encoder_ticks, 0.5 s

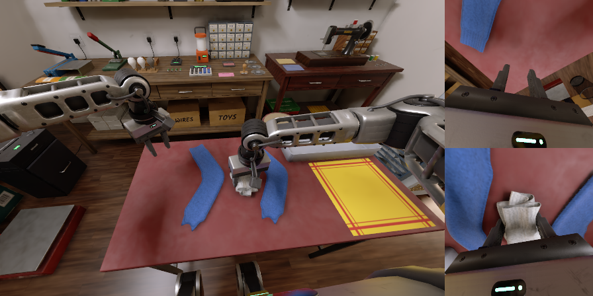R joints 80 38 -101 113 -105 78 -109, 373 -121 14, 0 -1 -100, -12 99 -1, 61. L joints 87 36 -91 92 -92 87 -84, 477 149 102, 0 0 -100, -63 78 0, 39. Torso joints 384. Base. Camera 119 -10 458, 68 -9 -73, -13 -99 0
2953,2478,901,3333,853,2935,805,61,3041,2452,1009,3098,998,3041,1091,39,384,0,0,2048

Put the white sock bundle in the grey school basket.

2950,2480,901,3332,854,2931,801,36,3041,2452,1009,3097,998,3041,1091,39,384,0,0,2048
